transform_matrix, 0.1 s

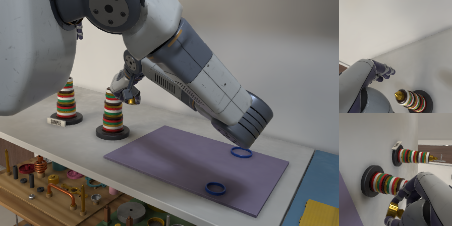R 520 -139 172, 65 -24 -72, 22 97 -12, 11, tips 15 29 124, 16 64 125, 6 45 63, -10 42 56, -22 42 51. L 640 109 338, 0 0 -100, -100 0 0, 96, tips 15 12 123, 21 -106 124, 4 -106 125, -13 -107 122, -28 -104 102. Base. Camera -427 -375 468, 94 11 -32, 14 -99 7
right matrix: -0.729 0.220 0.648 0.520 0.079 0.968 -0.240 -0.139 -0.680 -0.124 -0.723 0.172; gripper: 0.011; thumb: 0.015 0.029 0.124; index: 0.016 0.064 0.125; middle: 0.006 0.045 0.063; ring: -0.010 0.042 0.056; little: -0.022 0.042 0.051
left matrix: 0.001 -1.000 -0.001 0.640 -1.000 -0.001 0.001 0.109 -0.001 0.001 -1.000 0.338; gripper: 0.096; thumb: 0.015 0.012 0.123; index: 0.021 -0.106 0.124; middle: 0.004 -0.106 0.125; ring: -0.013 -0.107 0.122; little: -0.028 -0.104 0.102
base: 0.000 0.000 0.000

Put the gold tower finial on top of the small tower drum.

right matrix: -0.595 0.301 0.745 0.554 0.119 0.950 -0.289 -0.108 -0.795 -0.083 -0.601 0.188; gripper: 0.000; thumb: 0.017 0.045 0.119; index: 0.018 0.049 0.120; ring: -0.011 0.042 0.056; little: -0.021 0.041 0.051
left matrix: 0.001 -1.000 -0.001 0.640 -1.000 -0.001 0.000 0.109 0.000 0.001 -1.000 0.338
